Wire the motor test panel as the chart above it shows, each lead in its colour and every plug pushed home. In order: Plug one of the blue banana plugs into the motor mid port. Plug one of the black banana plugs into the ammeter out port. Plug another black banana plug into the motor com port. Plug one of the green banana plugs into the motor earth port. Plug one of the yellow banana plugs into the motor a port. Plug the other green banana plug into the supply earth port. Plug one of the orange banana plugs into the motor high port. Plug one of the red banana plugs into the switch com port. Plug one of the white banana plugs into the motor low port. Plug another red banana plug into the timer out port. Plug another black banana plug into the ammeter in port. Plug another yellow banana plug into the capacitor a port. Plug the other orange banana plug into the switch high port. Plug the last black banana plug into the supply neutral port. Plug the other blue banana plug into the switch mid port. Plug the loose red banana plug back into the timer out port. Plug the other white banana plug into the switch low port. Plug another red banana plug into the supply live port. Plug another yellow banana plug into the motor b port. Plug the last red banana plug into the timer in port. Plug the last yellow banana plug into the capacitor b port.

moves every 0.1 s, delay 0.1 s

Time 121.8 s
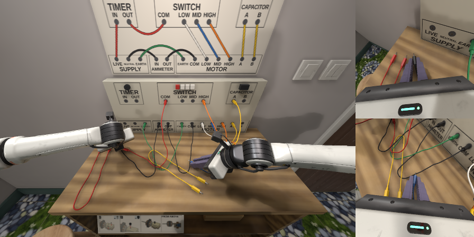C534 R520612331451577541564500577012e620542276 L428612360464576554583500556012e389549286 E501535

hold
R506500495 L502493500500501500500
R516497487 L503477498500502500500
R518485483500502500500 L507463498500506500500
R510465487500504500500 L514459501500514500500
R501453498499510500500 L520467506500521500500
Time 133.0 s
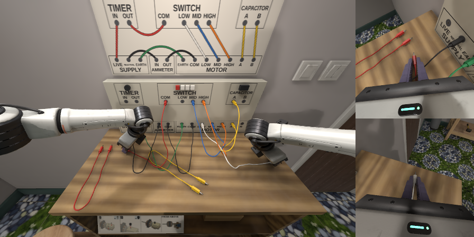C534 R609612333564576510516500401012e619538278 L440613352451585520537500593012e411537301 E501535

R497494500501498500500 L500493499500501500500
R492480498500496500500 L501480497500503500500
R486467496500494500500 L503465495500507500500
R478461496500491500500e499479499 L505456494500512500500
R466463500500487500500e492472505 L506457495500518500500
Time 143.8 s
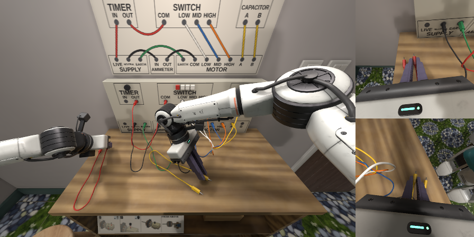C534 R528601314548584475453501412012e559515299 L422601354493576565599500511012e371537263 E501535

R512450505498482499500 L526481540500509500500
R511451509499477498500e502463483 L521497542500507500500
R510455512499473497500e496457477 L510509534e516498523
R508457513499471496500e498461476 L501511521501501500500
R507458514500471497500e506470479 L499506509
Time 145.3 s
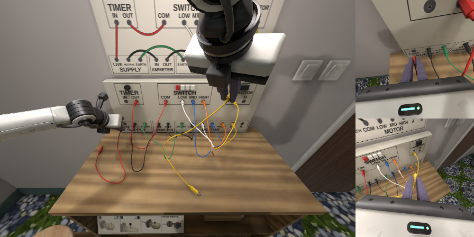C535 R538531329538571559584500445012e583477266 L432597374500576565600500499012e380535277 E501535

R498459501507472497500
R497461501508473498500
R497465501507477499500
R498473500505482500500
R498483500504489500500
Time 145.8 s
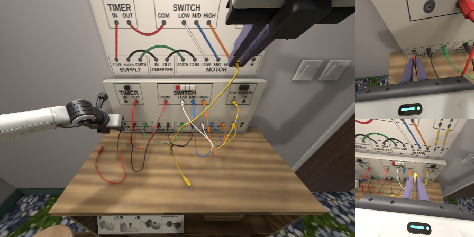C535 R536509329506560580600500493012e604482257 L432597374500576565600500499012e380535277 E501535

R499493500502495500500
hold
hold
hold
hold
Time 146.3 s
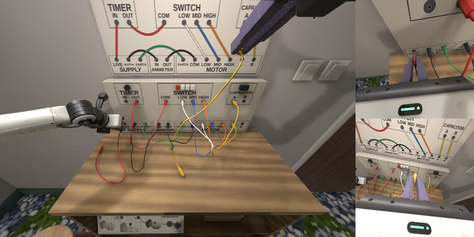C535 R536505329497557582600500504012e609485255 L432597374500576565600500499012e380535277 E501535

hold
L501499503
L501498505
L501498508
L500499509
hold
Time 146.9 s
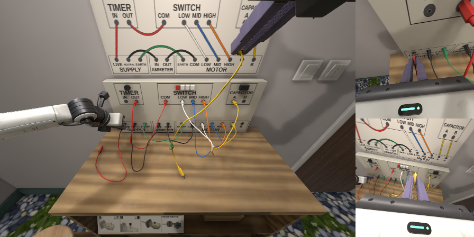C535 R536505329497557582600500504012e608485255 L432596376500576564600500500012e381534279 E501535

L500500502
L500500502
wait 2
L500500506
L500500511
L500501513
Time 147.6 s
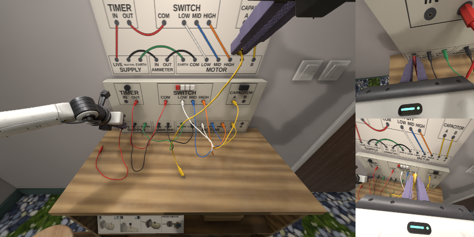C534 R536505329497557582600500504012e608485256 L432596378500577564600500500012e382534280 E501535

L500501513
L500501508
L500500502
hold
L500500502
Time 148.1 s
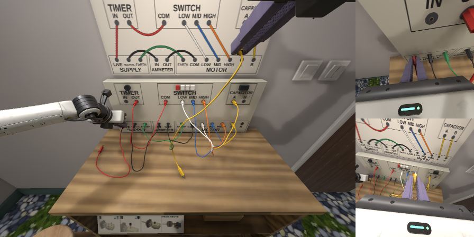C535 R536505329497557582600500504012e608485255 L432596379500577564600500500012e383534280 E501535

hold
hold
L500500502501500500515
hold
hold
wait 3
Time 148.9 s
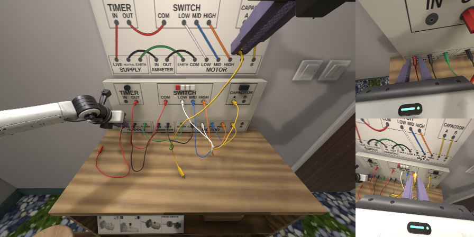C535 R536505329497557582600500504012e608485255 L432596380500576564600500499027e383534280 E501535

R498492500501499500500 L501496493
R494478500503497500500 L501488481
R491466499506496501500 L495482470
R490461498507496501500 L487482461500498499500
R490459499507496500500 L477487456500496499500
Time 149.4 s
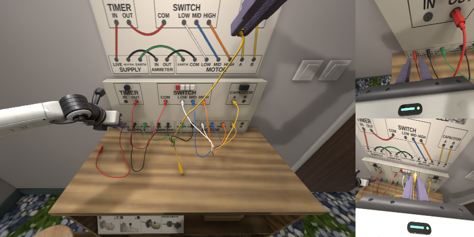C535 R533494329493552585600500508012e607484255 L430591370500576565600500500027e379533275 E501535

R490459500507495501500e493492494 L467493453500494500500
R489459499508495501500e493494498 L463503457499494500500
R490459498508496501500e492497505 L465515465499494500500
R490460500507496501500 L472525477499495500500
R490460501507495502500 L483529492500496500500
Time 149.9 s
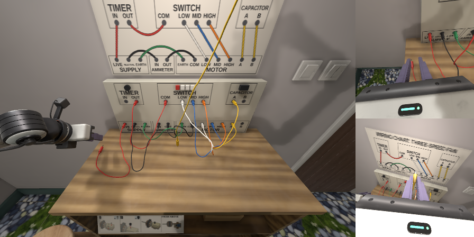C534 R528471329485541590599500517012e603480255 L413592349494576565599499510027e367536252 E501535

R490461499507495502500 L493522499
R492465499506496501500 L499510501
R494475499505498501500 L500502500
R497489500503499501500
hold
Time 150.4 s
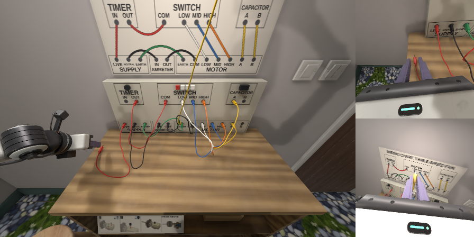C535 R523454328478531592597500523012e598477255 L410599348492576565599499513027e366538249 E501535

hold
R500500500
hold
hold
hold
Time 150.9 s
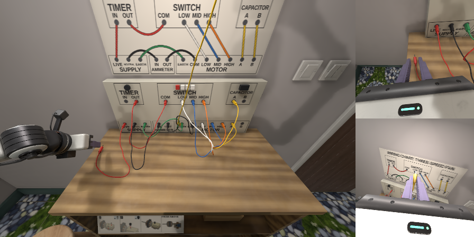C535 R523454328478531592597500523012e598477255 L410599348492576565599499513027e366538248 E501535

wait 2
L500503501
L499515507499500500500
L498528512498500501500
L498530511
L498524508
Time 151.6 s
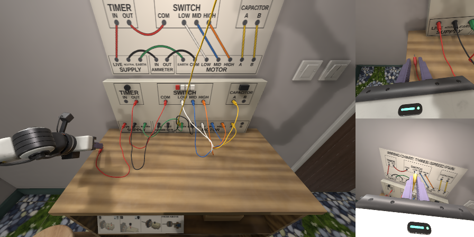C535 R523454328478531592597500523012e598477255 L410606351492577563599500513027e367539252 E501535

L499513503
hold
hold
L500502500
hold
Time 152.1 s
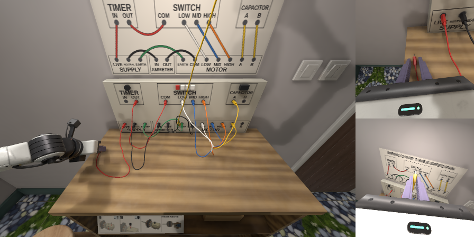C534 R523454328478531592597500523012e598477255 L409612353491577564599500513027e368541255 E501535

hold
L500502500500500500473
hold
hold
hold
L498502500499500500500
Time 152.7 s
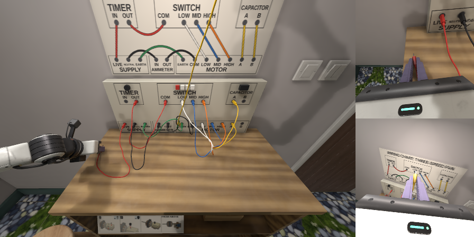C535 R523454328478531592597500523012e598477255 L410612353492576564599500513012e367541255 E501535

hold
R497500500 L499499499
R485501497500497500500 L501485497500500500500
R471501493500495500500e496499501 L504468496e498490493
R464502491500494500500 L511456498500501500500
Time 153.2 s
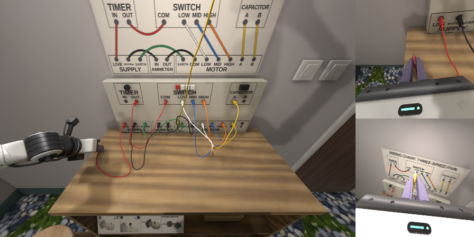C535 R517454327474531592596500527012e596476255 L410605352492577564599500512012e367539253 E501535

R462501491500494499500 L519450503500503500500
R465496493500494500500 L530451511500504500500
R471490494500494500500 L538452518500505500500
R482483496 L543452522500505500500
R492478498 L543453523500505500500e523474537
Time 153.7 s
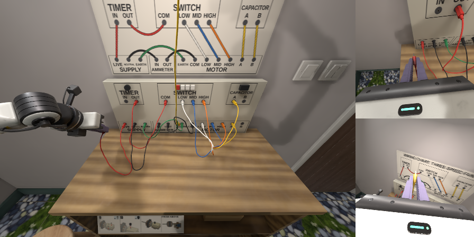C535 R500451324466532588593499536012e585472257 L427578358497577564600500505012e373530266 E501535

R497484499 L539457524500505500500e525475534
L533462525501504500500
L521476528501502499500
L508490528
L501499518
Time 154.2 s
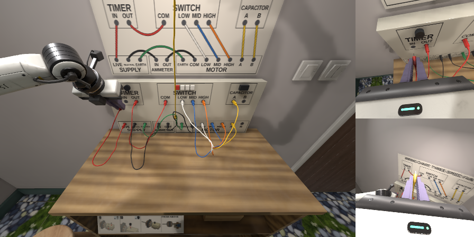C535 R499447324466531589593499536012e582471256 L442562372501577564600500499012e385522280 E501535

L499500506
hold
hold
hold
hold
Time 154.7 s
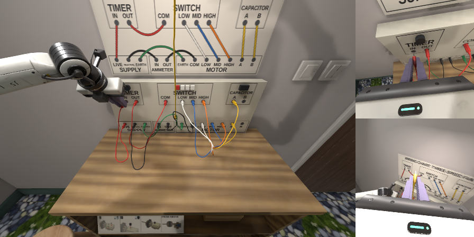C535 R499447324466531589593499536012e582471256 L442562374501577564600499499012e386522281 E501535

hold
hold
hold
hold
hold
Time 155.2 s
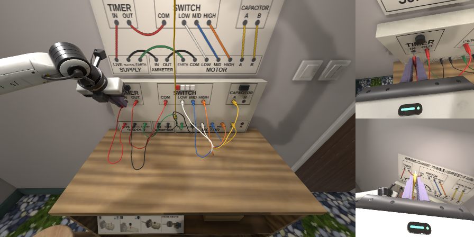C535 R499447324466531589593499536012e582471256 L442562374501577564600499499012e386522281 E501535

hold
hold
L499500503
L499500506
L500500508
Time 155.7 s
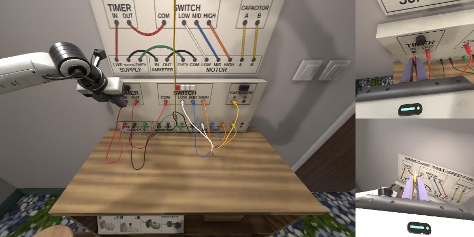C535 R499447324466531589593499536012e582471256 L442563375501577564600499499012e386522281 E501535

L500500508
L500500505
L499500503
hold
hold
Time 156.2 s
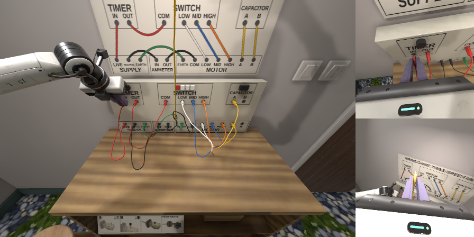C534 R499447324466531589593499536012e582471257 L442563377501577564600499499012e387522283 E501535

L499500507
L499500511
L499500512
L499501513
L499501509
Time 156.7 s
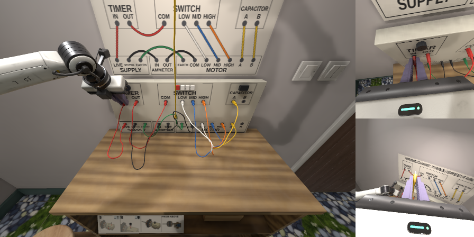C534 R499447324466531589593499536012e582471257 L442563380501578563600499499012e389522285 E501535

L499500503
L499500502
hold
hold
L499500502501500500515
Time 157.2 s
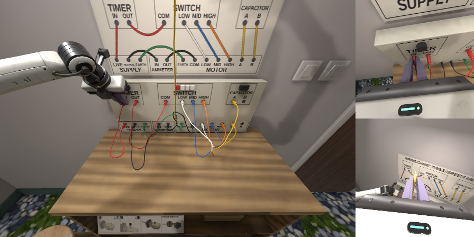C534 R499447324466531589593499536012e582471257 L442563379501577564600499499012e389522284 E501535

hold
hold
hold
L500500501
hold
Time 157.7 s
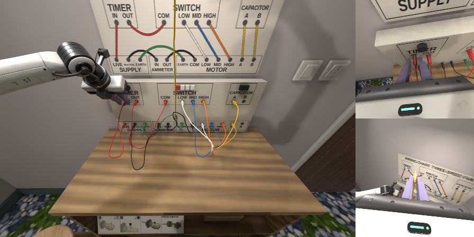C535 R499447324466531589593499536012e582471256 L442563380501577564600499499027e388522284 E501535

L500498498
L500492488500500501500
L502484476500501501500
L509480468500505500500
L517480465499511500500
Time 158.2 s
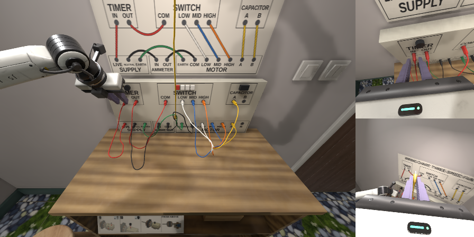C535 R499447324466531589593499536012e582471257 L443557371503576565600500496027e385520280 E501535

L528484466498518501500e493494489
L536488469498523501500e496494492
L539489470498524500500
L538489471498524500500
L532491476499520500500
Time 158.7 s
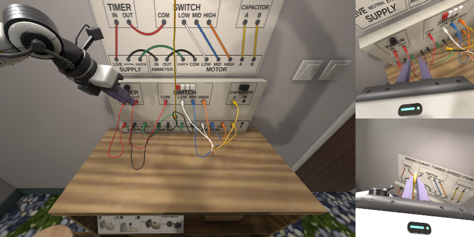C535 R499446324466531589593499536012e582471256 L461549353526578557590501457027e383518276 E501535

L524493482499515500500
L513496490499508500500
hold
hold
hold
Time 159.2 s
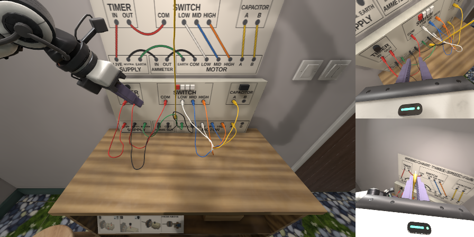C535 R499446324466531589593499536012e582471256 L468547348534579552583501445027e383517277 E501535

hold
hold
hold
R500495500
R500490500
R500488499
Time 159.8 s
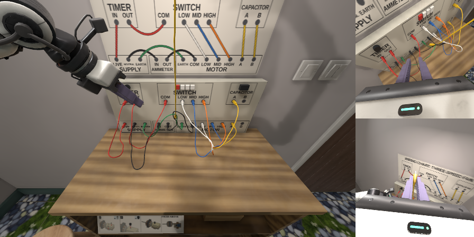C535 R499444324466531588593500536012e581470256 L468547348534579552584500445027e383517277 E501535

R500488499
R500488500500500501500
R500488500
R500488499
R500489499
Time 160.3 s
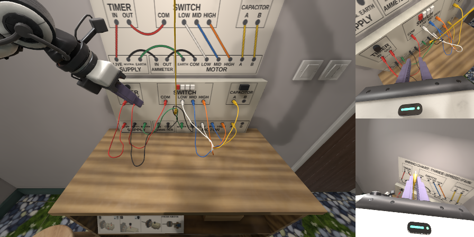C535 R499439324465532588593500536012e577469255 L468547348534579552584500445027e383517277 E501535

R500493499
hold
hold
hold
hold
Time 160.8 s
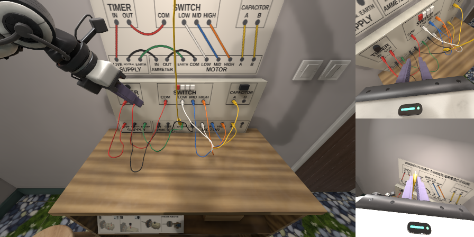C535 R499436324465531588593500536012e575468255 L468547348534579552584501445027e383517277 E501535

hold
hold
hold
hold
hold
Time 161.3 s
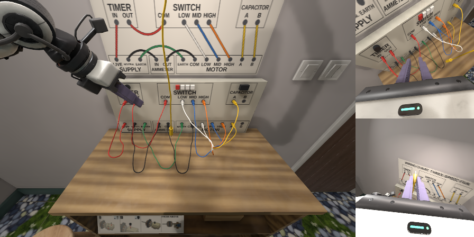C535 R499436324465531588593500536012e575468255 L468547348534579552584500445027e383517277 E501535

hold
hold
hold
hold
hold
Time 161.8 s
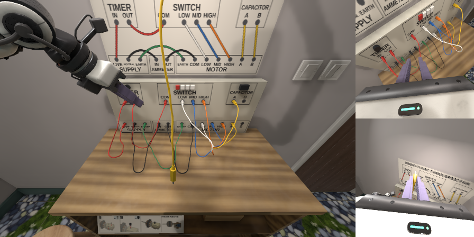C535 R499436324465531588593500536012e575468255 L468547348534579552584500445027e383517277 E501535

hold
hold
hold
hold
hold
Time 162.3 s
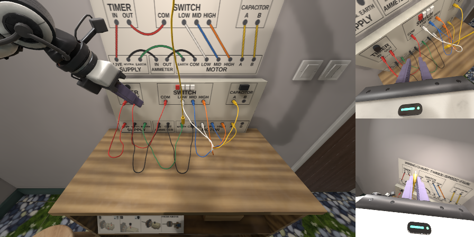C535 R499436324465531588593500536012e575468255 L468547348534579552584500445027e383517277 E501535

hold
hold
hold
hold
hold
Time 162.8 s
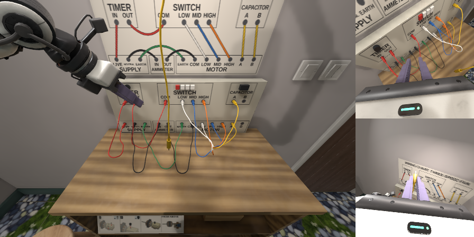C535 R499436324465531588593500536012e575468255 L468547348534579552584500445027e383517277 E501535

hold
hold
hold
hold
hold
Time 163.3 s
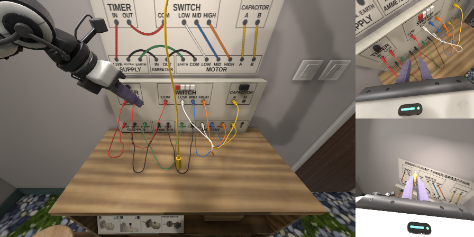C535 R499436324465531588593500536012e575468255 L468547348534579552584500445027e383517277 E501535

hold
hold
hold
hold
hold
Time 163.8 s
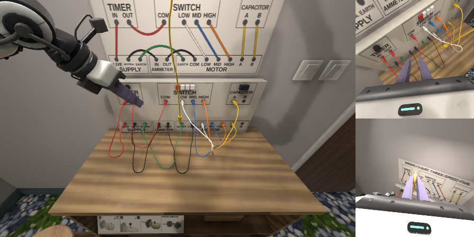C535 R499436324465531588593500536012e575468255 L468547348534579552584500445027e383517277 E501535

hold
hold
hold
hold
hold
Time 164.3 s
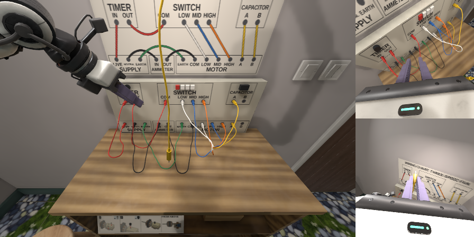C535 R499436324465531588593500536012e575468255 L468547348534579552584500445027e383517277 E501535

hold
hold
hold
hold
hold
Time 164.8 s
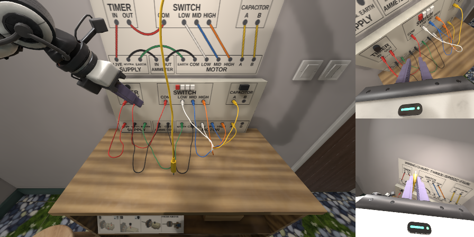C535 R499436324465531588593500536012e575468255 L468547348534579552584500445027e383517277 E501535

hold
hold
hold
hold
hold
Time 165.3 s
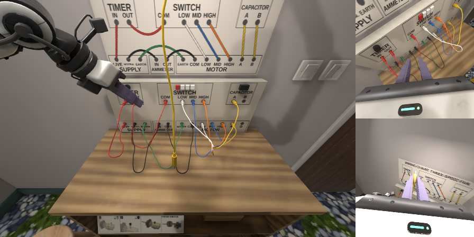C535 R499436324465531588593500536012e575468255 L468547348534579552584500445027e383517277 E501535

hold
hold
hold
hold
hold
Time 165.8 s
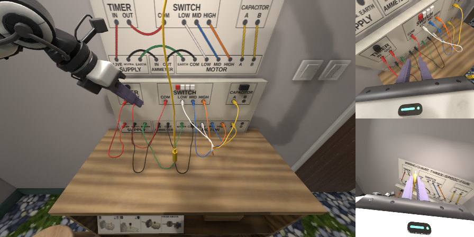C535 R499436324465531588593500536012e575468255 L468547348534579552584500445027e383517277 E501535

hold
hold
hold
hold
hold
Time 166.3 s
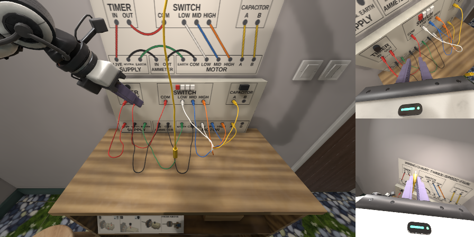C535 R499436324465531588593500536012e575468255 L468547348534579552584500445027e383517277 E501535

hold
hold
hold
hold
hold
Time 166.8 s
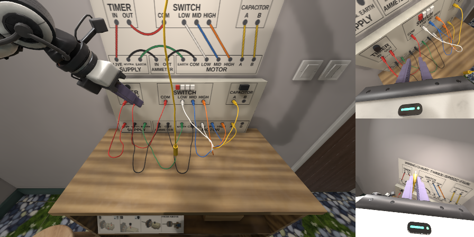C535 R499436324465531588593500536012e575468255 L468547348534579552584500445027e383517277 E501535

hold
hold
hold
hold
hold
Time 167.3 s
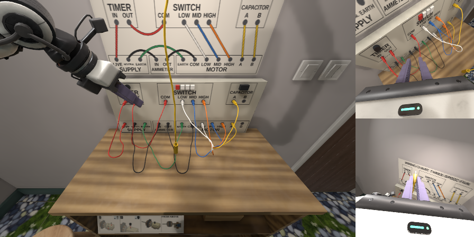C535 R499436324465531588593500536012e575468255 L468547348534579552584500445027e383517277 E501535

hold
hold
hold
hold
hold
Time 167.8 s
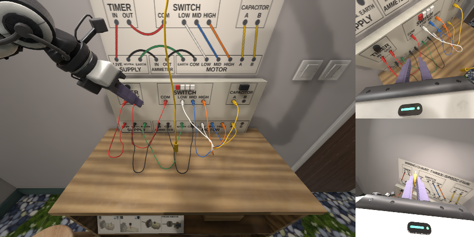C535 R499436324465531588593500536012e575468255 L468547348534579552584500445027e383517277 E501535

hold
hold
hold
hold
hold
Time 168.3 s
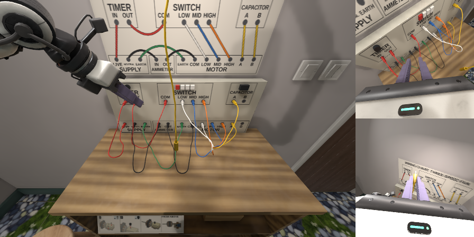C535 R499436324465531588593500536012e575468255 L468547348534579552584500445027e383517277 E501535

hold
hold
hold
hold
hold
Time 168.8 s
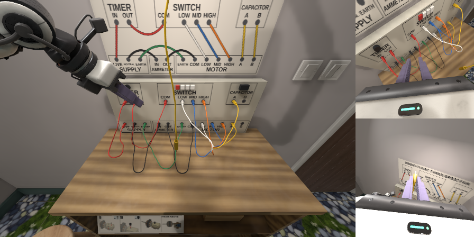C535 R499436324465531588593500536012e575468255 L468547348534579552584500445027e383517277 E501535

hold
hold
hold
hold
hold
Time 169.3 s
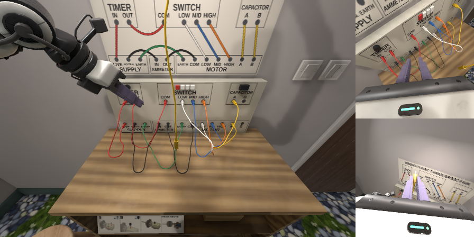C535 R499436324465531588593500536012e575468255 L468547348534579552584500445027e383517277 E501535

hold
hold
hold
hold
hold
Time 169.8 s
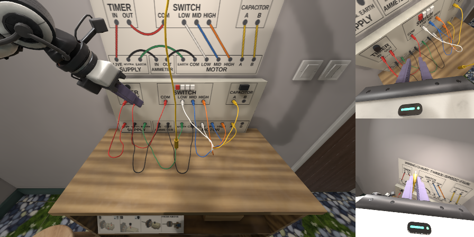C535 R499436324465531588593500536012e575468255 L468547348534579552584500445027e383517277 E501535

R509501501500501499500 L491504489500497500500
R520502502499502499500 L482507477501493499500
R528503501499503500500 L476509470501490499500
R532504502498503500500 L473512469500488499500
R535505504498504499500 L469516473500488500500
